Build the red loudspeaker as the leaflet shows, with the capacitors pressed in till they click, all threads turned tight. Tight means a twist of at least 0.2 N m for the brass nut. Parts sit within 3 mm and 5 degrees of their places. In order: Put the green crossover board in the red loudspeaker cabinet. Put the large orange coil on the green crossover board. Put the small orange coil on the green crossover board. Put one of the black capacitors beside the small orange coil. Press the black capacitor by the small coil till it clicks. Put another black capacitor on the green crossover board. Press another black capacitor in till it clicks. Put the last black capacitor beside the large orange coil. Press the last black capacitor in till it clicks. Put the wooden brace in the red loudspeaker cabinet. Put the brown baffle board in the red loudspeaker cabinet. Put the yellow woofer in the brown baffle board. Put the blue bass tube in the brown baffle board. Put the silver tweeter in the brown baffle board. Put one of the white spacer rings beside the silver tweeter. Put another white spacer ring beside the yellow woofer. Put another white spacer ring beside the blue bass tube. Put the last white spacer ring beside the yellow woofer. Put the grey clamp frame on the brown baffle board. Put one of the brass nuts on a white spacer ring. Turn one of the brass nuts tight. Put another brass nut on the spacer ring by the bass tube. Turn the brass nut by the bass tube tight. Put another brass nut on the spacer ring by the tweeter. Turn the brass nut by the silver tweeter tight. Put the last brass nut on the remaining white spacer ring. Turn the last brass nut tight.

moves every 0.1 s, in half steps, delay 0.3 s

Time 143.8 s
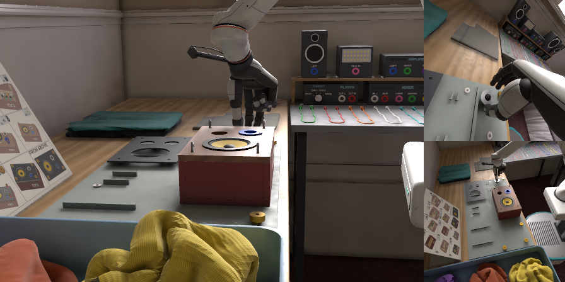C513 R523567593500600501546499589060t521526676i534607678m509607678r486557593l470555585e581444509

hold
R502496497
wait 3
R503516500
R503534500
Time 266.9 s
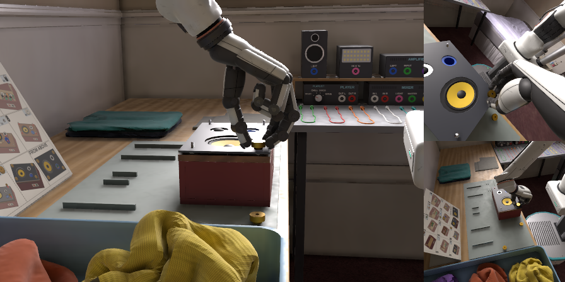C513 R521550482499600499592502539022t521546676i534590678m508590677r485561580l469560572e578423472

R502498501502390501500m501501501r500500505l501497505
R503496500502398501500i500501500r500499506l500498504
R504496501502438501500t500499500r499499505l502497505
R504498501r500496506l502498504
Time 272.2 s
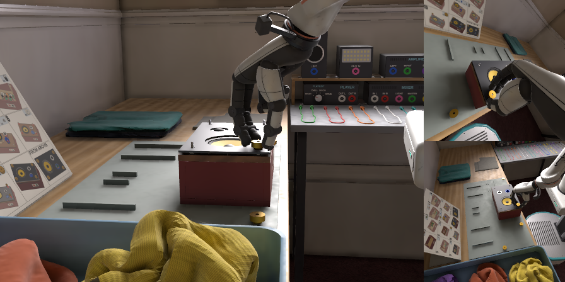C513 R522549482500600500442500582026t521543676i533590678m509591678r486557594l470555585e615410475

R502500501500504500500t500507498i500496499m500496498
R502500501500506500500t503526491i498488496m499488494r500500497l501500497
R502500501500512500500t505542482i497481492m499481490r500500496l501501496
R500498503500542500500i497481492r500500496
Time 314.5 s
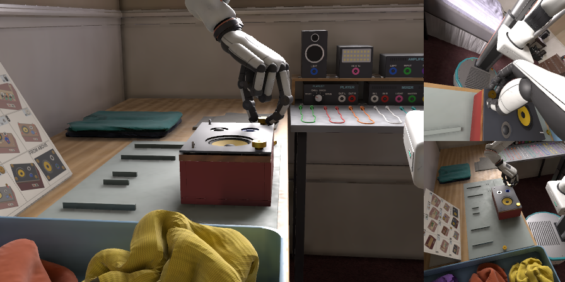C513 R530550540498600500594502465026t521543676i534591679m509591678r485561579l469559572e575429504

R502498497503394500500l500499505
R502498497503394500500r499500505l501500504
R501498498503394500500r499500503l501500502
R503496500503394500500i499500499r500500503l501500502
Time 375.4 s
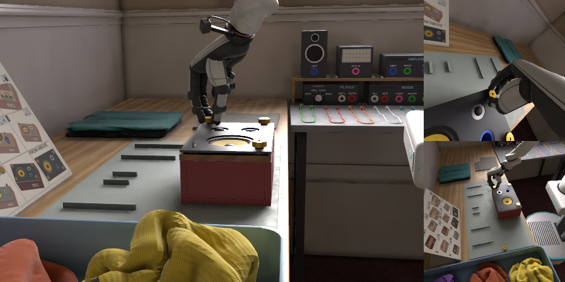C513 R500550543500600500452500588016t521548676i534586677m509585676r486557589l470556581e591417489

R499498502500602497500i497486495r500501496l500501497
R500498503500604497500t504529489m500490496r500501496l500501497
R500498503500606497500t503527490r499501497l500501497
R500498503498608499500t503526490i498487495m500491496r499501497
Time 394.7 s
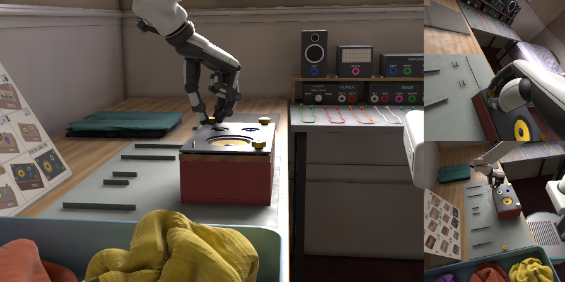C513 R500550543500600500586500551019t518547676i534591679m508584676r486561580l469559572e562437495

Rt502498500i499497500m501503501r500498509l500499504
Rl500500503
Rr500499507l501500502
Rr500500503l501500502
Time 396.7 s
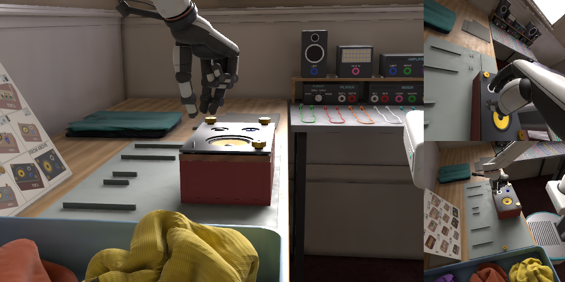C513 R494541514500600501549499587030t521540676i533592678m509592678r486557593l470556585e572426479

R478504389497440500500
R476506391497440500500
R476506391499442502500
R478510389497440500500
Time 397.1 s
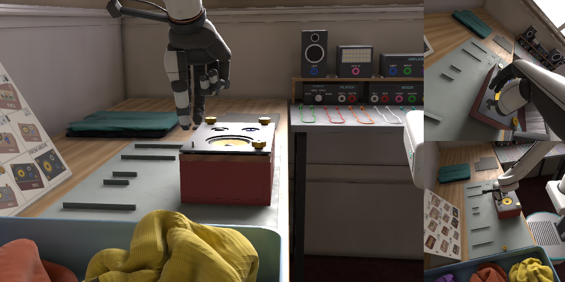C513 R488542489500600501505499600030t521540676i533592678m509592678r486557593l470556585e578423469

R476512391496440502500
R475514392496442502500
R476518391496440502500
R476526391497440500500
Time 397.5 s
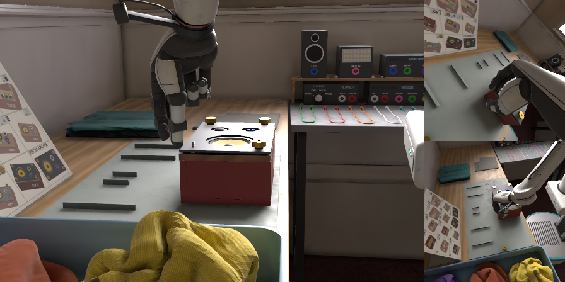C513 R482545461500600501455499590030t521540676i533592678m509592678r486557593l470556585e581422463

R477534396497444500500
R479546405496448502500
R481554421496456502500
R488554452496472502500
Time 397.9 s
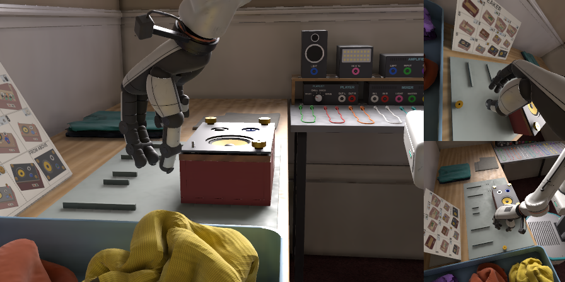C513 R478551440501600501425500566030t521540676i533592678m509592678r486557593l470556585e580424457

R494546478496488502500
R499528494496496502500
hold
hold
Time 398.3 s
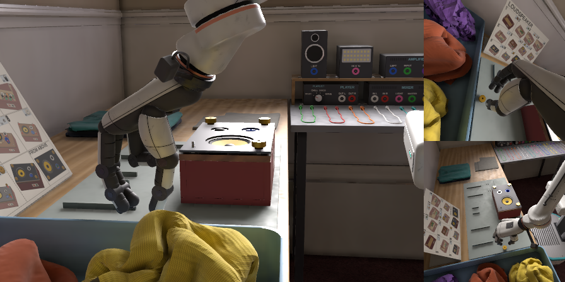C513 R475563427501600501411500546030t521540676i533592678m509592678r486557593l470556585e575429452

hold
hold
hold
R500498503
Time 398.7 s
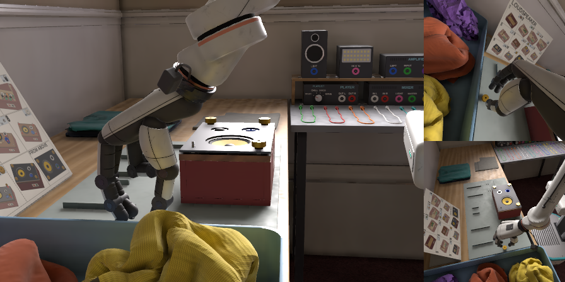C513 R475564427500600500411500546030t521540676i533592678m509592678r486557593l470556585e574429452

R499498504
hold
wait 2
R502524501
R502550501
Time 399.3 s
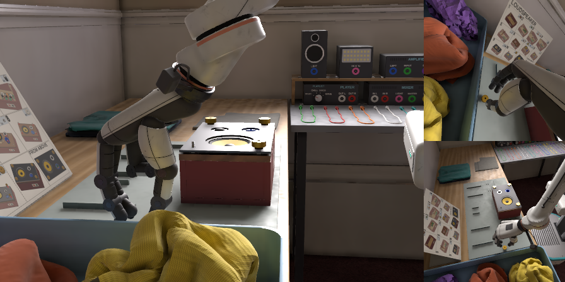C513 R474564427500600499411500546030t521540676i533592678m509592678r486557593l470556585e574429452

R502556501
R502544501
R503524502
hold
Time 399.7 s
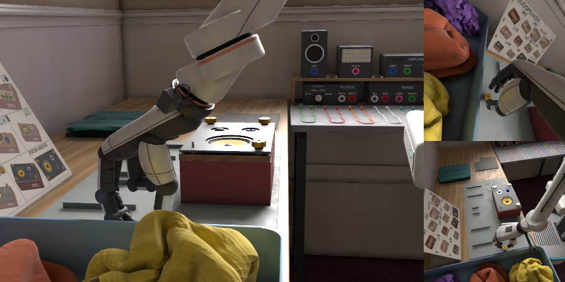C513 R474574427500600500411500546030t521540676i533592678m509592678r486557593l470556585e570433450

hold
hold
hold
R503498500
hold
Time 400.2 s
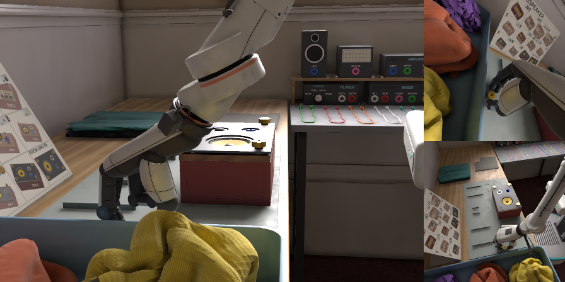C513 R475576427500600499411500546030t521540676i533592678m509592678r486557593l470556585e568435449

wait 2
Rt500504500i500494500m500495500
hold
Rt500504500i500493499m500495500
Rt500504500i500493499m500495500
Ri500497500m500495500
Rt500499500i500501500m500498500
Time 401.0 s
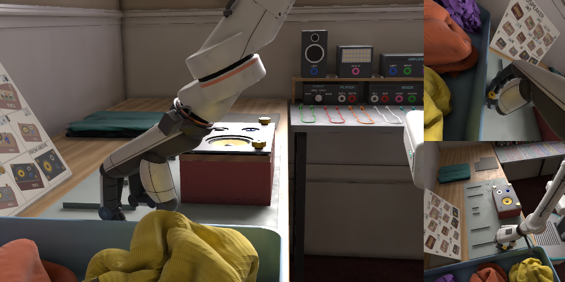C513 R475576427500600499411500546021t521544676i533586678m509587678r486557593l470556585e568435449

Rt500505498i500498499m500498498r500500499l501500499
Rt501510497i499496498m499496497r500500496l501500496
R503482502t501509498m499497498
R504454508t501509498i499496499m500497499r500500496l501501496
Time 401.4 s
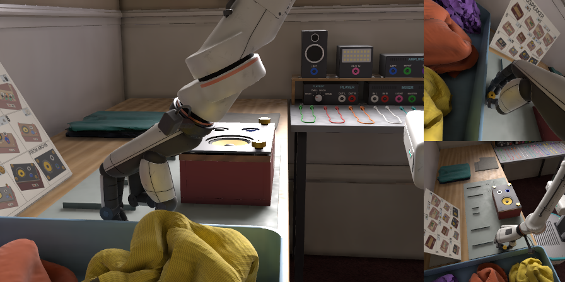C513 R475576427500600499411500546019t521544677i534585678m509585678r486557593l470556584e568435449

R509432524t501510498i499495499m500496499r500500496l501501496
R514422545t501511497r500500496
R520426564t501512497i499493498m500494498r500501496l500501497
R525436578500498500500t501513496m500494497r499501496l500501497
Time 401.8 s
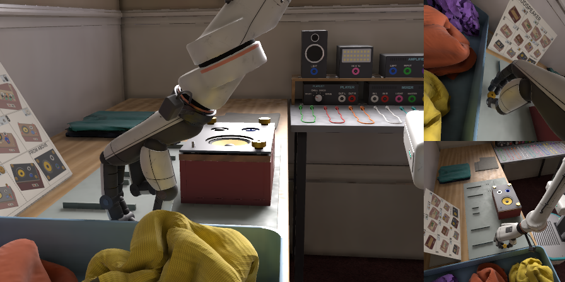C513 R475567429500600499411500546017t522546676i533584678m509585678r486557588l470557579e573430452

R529448586r499501496l500501497
R529456591r499501496l500501497
R530464594l500501497
R529468596
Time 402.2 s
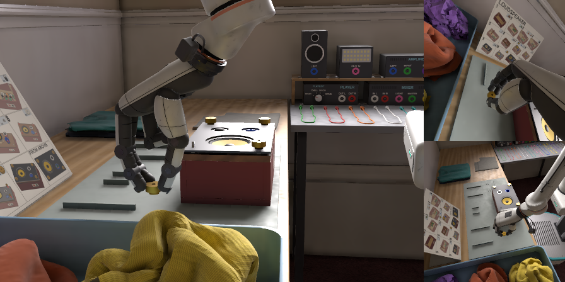C513 R480553445499600499411499545016t522547676i534584678m509584677r486558583l470558575e585420463

R529472596r500502499l500501499
R530474597503498500500
R530478594
R527484585r500502499
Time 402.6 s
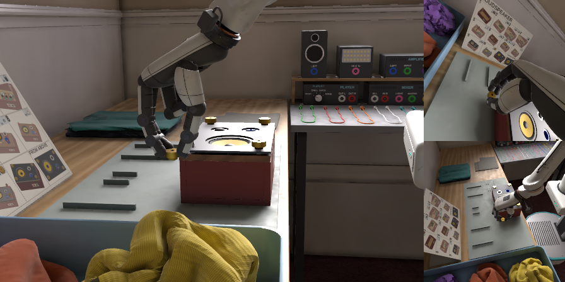C513 R486546466499600499411500545016t522547676i534584678m509584677r486559580l469559573e595414472

R520496567
R516508546
R508510526500500500500
R504506511
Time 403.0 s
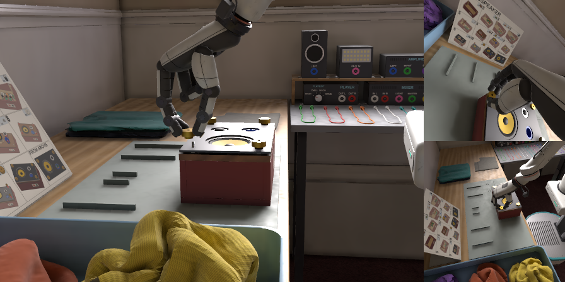C513 R491543485499600500410499544016t522547676i534584678m509584677r486561579l469560572e603412477

hold
hold
hold
R502500501
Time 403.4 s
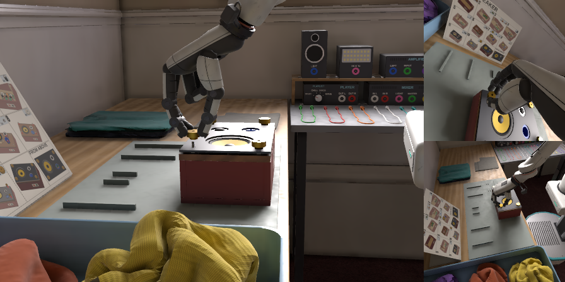C513 R492545488499600499410499544016t522547676i534584678m509584677r486561579l469560572e602412477

R500502503
R500504503
R502504501t500512496i498492497m500495498
R503504500
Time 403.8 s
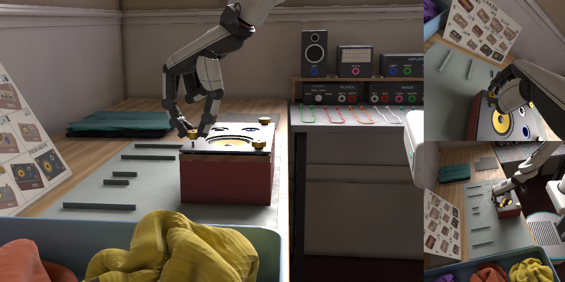C513 R492546488499600500410499544016t522547676i534584678m509584677r486561579l469560572e602412477

R503504500
R502504501
R502498501
hold
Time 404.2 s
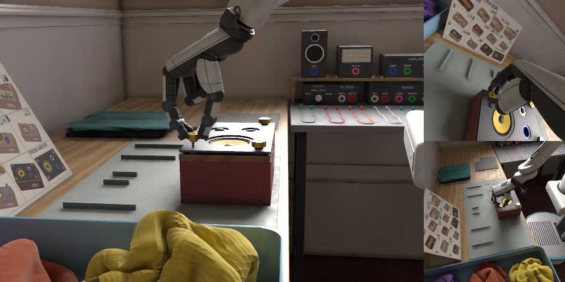C513 R492546488499600500410499544016t521546676i533583678m509584677r486561579l469560572e601413477

hold
hold
hold
hold
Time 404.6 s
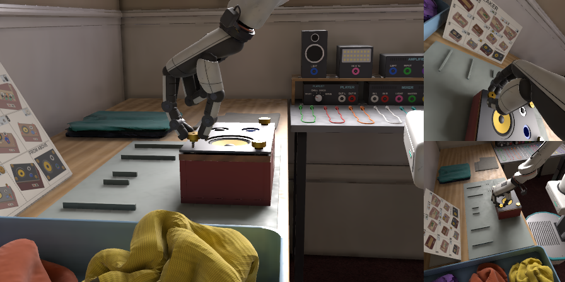C513 R492546488499600500410499544016t521546676i533583677m509584677r486561579l469560572e601413477

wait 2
R502496501
R503496500
R502496497
R502500497
R503502500
R502504501
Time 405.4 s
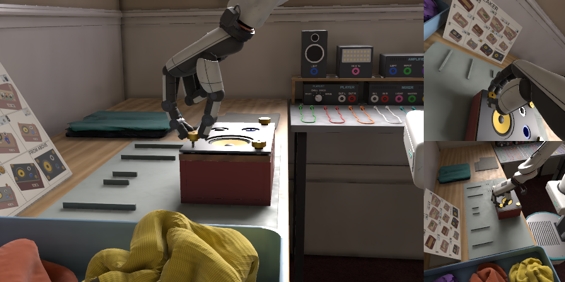C513 R492546488499600500410499544016t521546676i533583677m509584677r486561579l469560572e602413477

R502504501
R502498501
hold
hold
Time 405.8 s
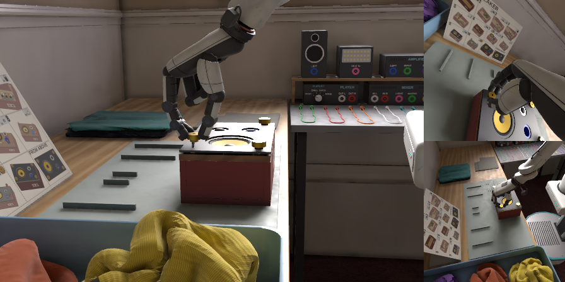C513 R492547488499600500410499544016t521546676i533583677m509584677r486561579l469560572e601413477

hold
Rt502513497i499494498
hold
hold
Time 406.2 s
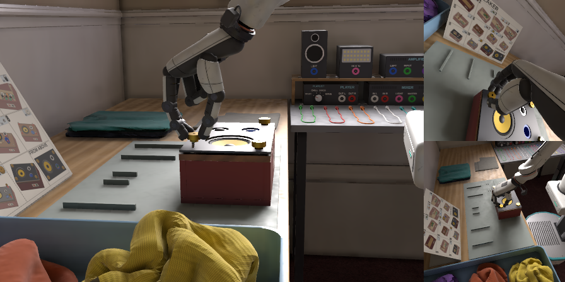C513 R492546488499600500410499544016t521546676i533583677m509584677r486561579l469560572e601413477

R502498501
hold
R502496504
R500496507
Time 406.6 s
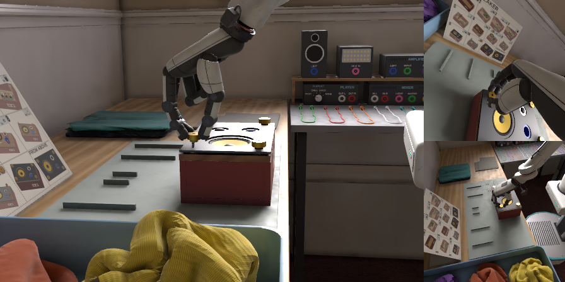C513 R492546488499600500410499544016t521546676i533583677m509584677r486561579l469560572e601413477

R500500507
R500504503
R502504501
R502498501
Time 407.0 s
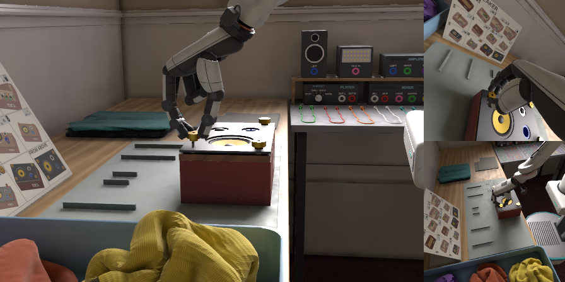C513 R492546489499600500410499544016t521546676i533583677m509584677r486561579l469560572e601413477

hold
hold
hold
hold
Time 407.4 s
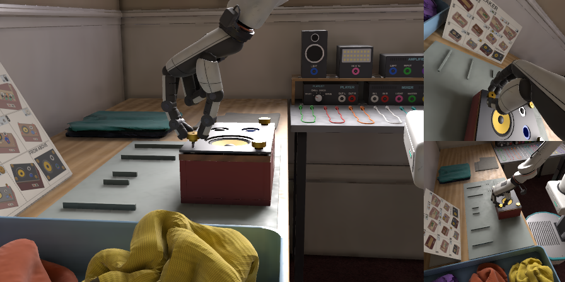C513 R492546489499600500410499544016t521546676i533583677m509584677r486561579l469560572e601413477

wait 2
R503498500
R503496500
R504496498
R505498496
R504500498
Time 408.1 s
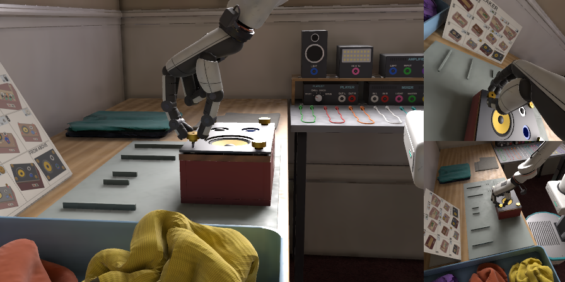C513 R492546489499600500410499544016t521546676i533583677m509584677r486561579l469560572e601413477

R502502501
R502504501
R502504501
R502498501
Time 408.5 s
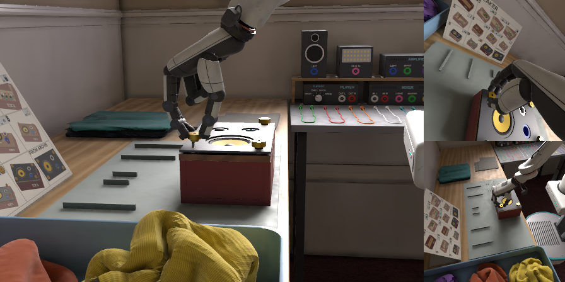C513 R492546488499600500410499544016t521546676i533583677m509584677r486561579l469560572e602413477

hold
hold
hold
hold
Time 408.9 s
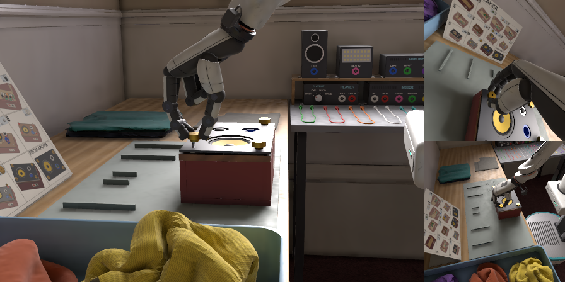C513 R492546488499600500410499544016t521546676i533583677m509584677r486561579l469560572e602413477

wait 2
R503498500t503513496i499493498m499496499
R502496501
R497496500
R494498501
R497502500
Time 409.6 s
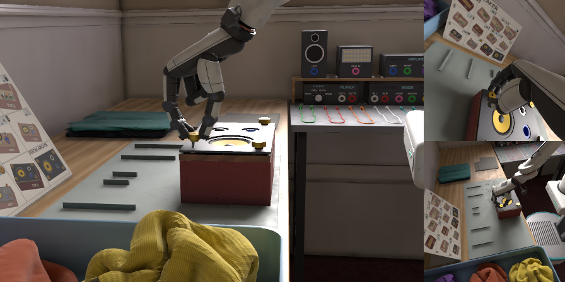C513 R493546488499600500410499544016t522547676i534583678m509585678r486561579l469560572e602413477

R502504501
R504504501
R502498501
R502498501t501511497i498492497m500494498
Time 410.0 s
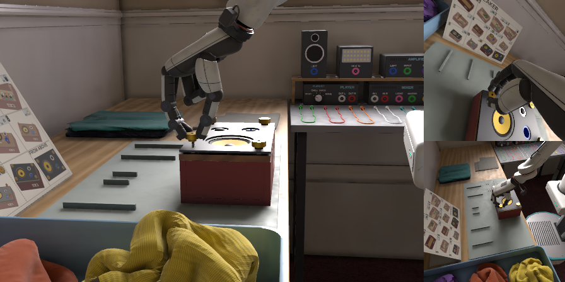C513 R491546488499600500410499544015t522547676i534584678m508585678r486561579l469560572e601413477

hold
hold
hold
hold
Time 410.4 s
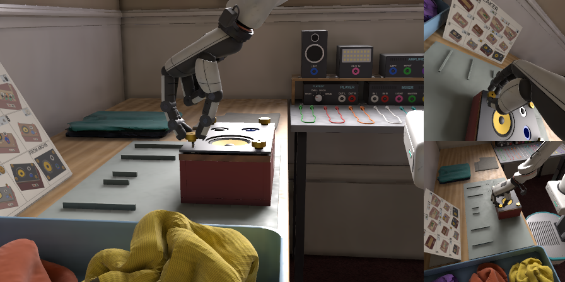C513 R491546488499600500410499544015t522547676i534584678m508584678r486561579l469560572e601413477

R503498500
R503496500
R503492500
R502492501t500512497m500495498
hold
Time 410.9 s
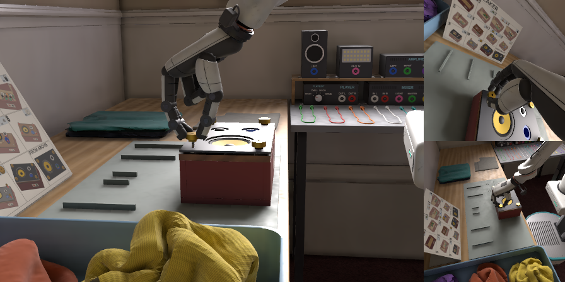C513 R492546488499600500410499544015t522547676i534583678m508584678r486561579l469560572e601413477

hold
hold
R503500500498500499500
hold
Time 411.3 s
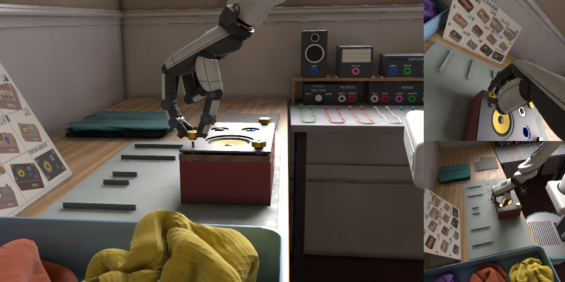C513 R492545488499600500410499544016t521547676i534583677m508584678r486561579l469560572e602413477

R503502500
R503502502
R503504502
R502504501
